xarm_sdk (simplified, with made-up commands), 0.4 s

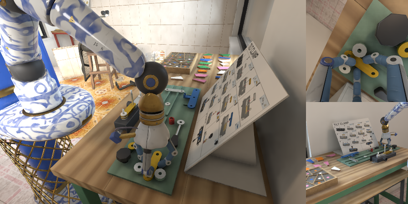R 580 -103 861, 2 -19 -98, -10 98 -19, 23, tips 0 -12 133, 21 11 132, -20 12 133. Base. Camera 704 -356 1246, -34 79 -52, 93 36 -6
arm.set_servo_cartesian([580.2, -102.9, 860.7, -168.8, 0.0, -174.1])
arm.set_gripper_position(139)
arm.move_thumb(0.0, -12.1, 132.5)
arm.move_index(20.7, 11.3, 132.2)
arm.move_middle(-20.1, 11.6, 133.0)
base.move(0.0, 0.0, 0.0)

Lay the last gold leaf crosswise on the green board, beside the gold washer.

arm.set_gripper_position(124)
arm.move_thumb(0.0, -6.7, 132.5)
arm.move_index(20.7, 11.4, 132.2)
arm.move_middle(-20.4, 11.5, 132.9)
base.move(0.1, -0.1, 0.0)
